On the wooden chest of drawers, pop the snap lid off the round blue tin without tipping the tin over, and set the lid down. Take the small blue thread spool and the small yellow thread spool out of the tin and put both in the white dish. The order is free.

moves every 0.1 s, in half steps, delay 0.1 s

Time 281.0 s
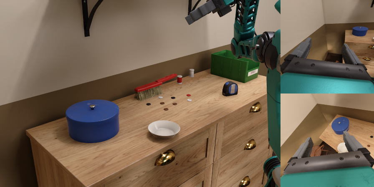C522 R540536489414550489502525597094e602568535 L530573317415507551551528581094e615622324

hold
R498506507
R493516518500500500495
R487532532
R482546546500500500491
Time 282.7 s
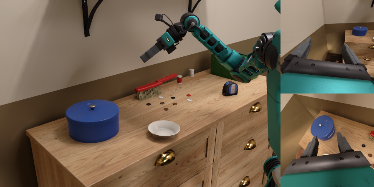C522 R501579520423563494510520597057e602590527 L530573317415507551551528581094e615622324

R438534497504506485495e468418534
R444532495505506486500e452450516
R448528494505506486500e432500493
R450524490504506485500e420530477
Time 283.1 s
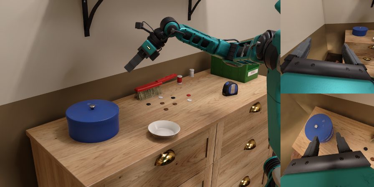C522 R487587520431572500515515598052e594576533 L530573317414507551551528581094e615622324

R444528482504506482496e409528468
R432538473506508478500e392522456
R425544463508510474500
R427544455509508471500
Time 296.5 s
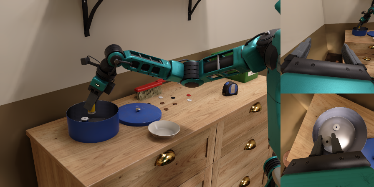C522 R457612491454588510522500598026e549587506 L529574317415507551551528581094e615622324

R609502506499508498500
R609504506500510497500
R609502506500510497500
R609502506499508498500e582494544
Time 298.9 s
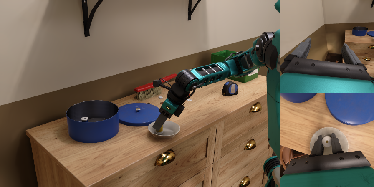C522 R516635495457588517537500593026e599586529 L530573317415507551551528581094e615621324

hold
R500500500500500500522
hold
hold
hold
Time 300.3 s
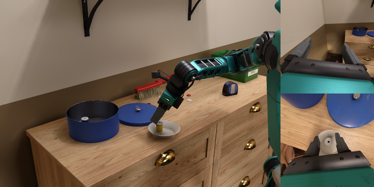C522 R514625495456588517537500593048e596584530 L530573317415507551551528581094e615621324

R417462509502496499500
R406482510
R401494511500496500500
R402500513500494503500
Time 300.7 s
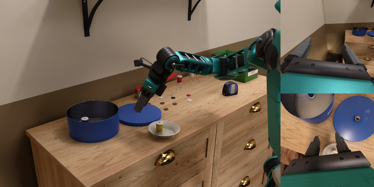C522 R497616497457589516535500594048e581589525 L530573317415507551551528581094e615621324

R402500513500494503500
R401500514501496502500
R400502512501496502500
R401502511501496502500
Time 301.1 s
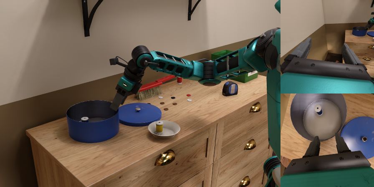C522 R475615500456589514531500595048e565591516 L530573317414507551551528581094e615621324

R402502513501496502500
R405506513501496502500
R424522512
R447538509500498503500
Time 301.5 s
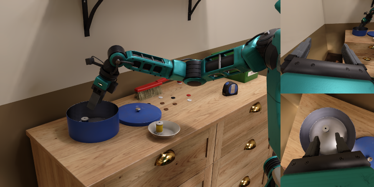C522 R454616502456589513528500596048e548586506 L530573317414507551551528581094e615621324

R470540507
R488532504
R498520501
hold
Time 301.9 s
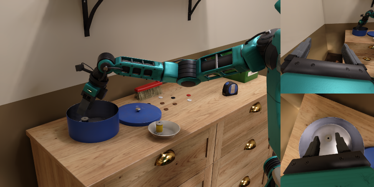C522 R446623503455588512527500596048e544585501 L529573317415507551551528581094e615621324

hold
hold
R498512501
R497526502
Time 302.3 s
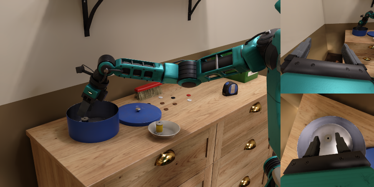C522 R446624503455588512527500596048e544586501 L530573317415507551551528581094e615621324

R496538501
R494542502500500500490
R496538501
R497528502
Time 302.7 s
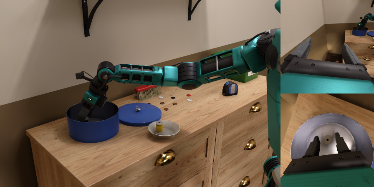C522 R445631504455588512527500596048e543587499 L530573317415507551551528581094e615621324

R498514501
hold
hold
R500500500500500500462
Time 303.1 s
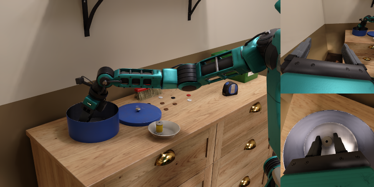C522 R445635504455588512527500596038e543588498 L530573317415507551551528581094e615621324

hold
hold
hold
hold
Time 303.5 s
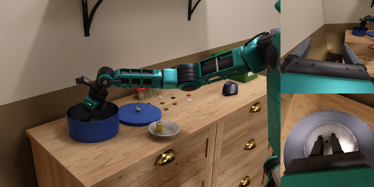C522 R445635504455588512527500596026e543588498 L530573317415507551551528581094e615621324

hold
R499484498
R500464500
R503442500
R510426500e501488514
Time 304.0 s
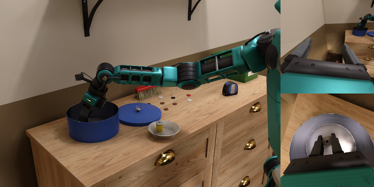C522 R445630504455588512527500596026e543587498 L529573317415507551551528581094e615621324

R531418495
R556424491500502500500
R579448489500504500500
R596474486500504497500
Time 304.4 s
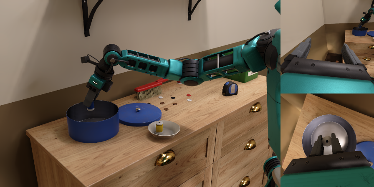C522 R453613502454588513528500596026e547585505 L530573317415507551551528581094e615622324

R604492485500504497500
R605500484499504498500
R605504484499504498500
R604504482499504498500
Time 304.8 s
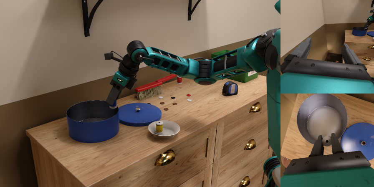C522 R476611499455588515531500595026e562589516 L529573317415507552551528581094e615622324

R604504482499504498500e572502533
R605502484499504498500
R605502484499506498500
R607504483
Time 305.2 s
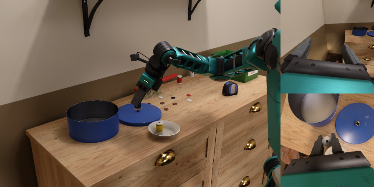C522 R499611495455588516534500594026e579589524 L529573317415507552551528581094e615622324

R605512484500504497500
R598524484499504498500
R573544488499504498500
R544558492
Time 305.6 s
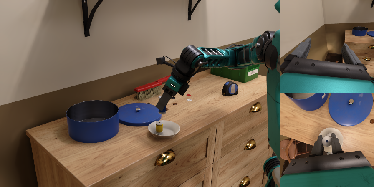C522 R520614492456588517537500593026e596580532 L530573317415507551551528581094e615622324

R520554497
R507538500
R502520499
hold
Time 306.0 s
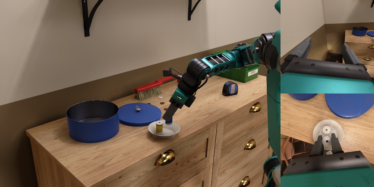C522 R525624491457588518537500593026e602578532 L530573317415507551551528581094e615622324

hold
hold
R500514500
R498528501
R500538500
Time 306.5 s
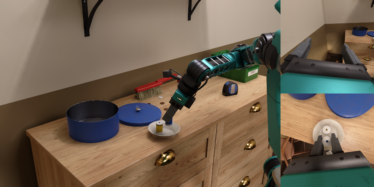C522 R524626491457588518537500593026e602579532 L530573317415507551551528581094e615622324

R500540500
R500534500
R500522500
R502510499
